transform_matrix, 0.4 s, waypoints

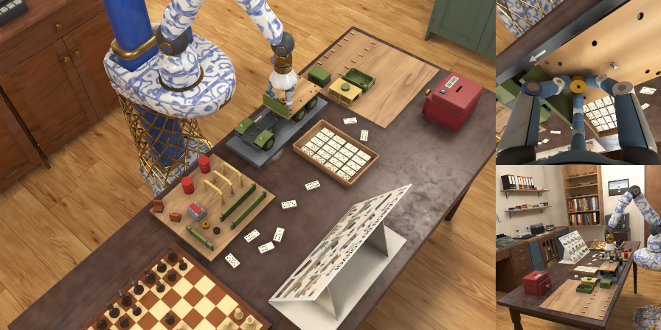R 395 158 111, 1 0 -100, 88 48 1, 29, tips 0 -22 147, 20 11 146, -20 12 147. Base. Camera 1156 -804 1398, -42 42 -80, 76 65 -6
matrix: -0.476 0.879 0.009 0.395 0.880 0.476 -0.002 0.158 -0.006 0.007 -1.000 0.111; gripper: 0.029; thumb: 0.000 -0.022 0.147; index: 0.020 0.011 0.146; middle: -0.020 0.012 0.147
base: 0.000 0.000 0.000

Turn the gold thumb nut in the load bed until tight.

matrix: -0.471 0.882 0.002 0.405 0.882 0.471 0.007 0.176 0.005 0.004 -1.000 0.110; gripper: 0.020; thumb: 0.000 -0.021 0.147; middle: -0.019 0.011 0.147
